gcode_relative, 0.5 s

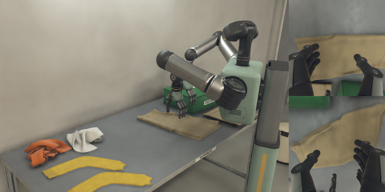R 403 -260 150, -2 1 -100, -94 33 2, 92, tips 0 -55 145, 23 54 147, 0 54 147, -23 54 147. L 420 -107 121, -2 0 -100, 94 -34 -1, 92, tips 0 56 145, 23 -54 147, 0 -54 147, -23 -54 146. Base. Camera -52 1475 814, 37 -86 -34, -92 -40 2

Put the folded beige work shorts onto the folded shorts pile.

T1 G91 G1 X-15.6 Y-2.4 Z-54.7 A0.2 B0.7 C1.3 S94.6
T1 M100 (thumb) 0.0 -1.5 0.1
T1 M100 (index) 0.0 1.1 0.1
T1 M100 (middle) 0.0 0.9 0.1
T1 M100 (ring) 0.0 0.9 0.1
T2 G91 G1 X2.8 Y-9.2 Z-37.5 A0.5 B0.7 C2.8 S94.4
T2 M100 (thumb) 0.0 1.3 0.3
T2 M100 (index) 0.0 -1.1 0.1
T2 M100 (ring) 0.0 -1.1 0.0
